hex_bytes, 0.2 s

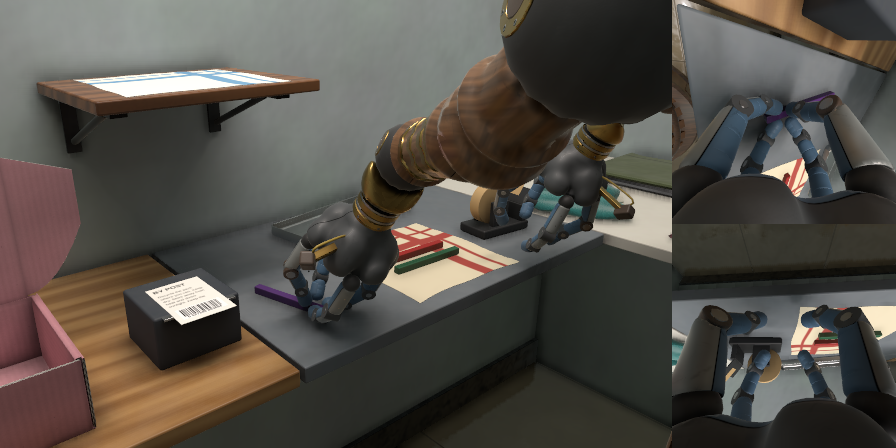R 341 372 998, -33 86 38, -92 -38 7, 72, tips 0 -46 179, 46 0 179, 0 46 179, -46 0 179. L -33 408 791, -42 85 32, -91 -38 -19, 16, tips 0 17 176, 18 2 177, -2 -19 177, -15 0 175. Base. Camera 432, 0 34 94, 100 1 0

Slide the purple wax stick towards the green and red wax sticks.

800800800800800800A1D8008008008008008008008008008008008007E08277C087F8767FDEAC80081C8088238058147FB7DD8147D480080D800800800
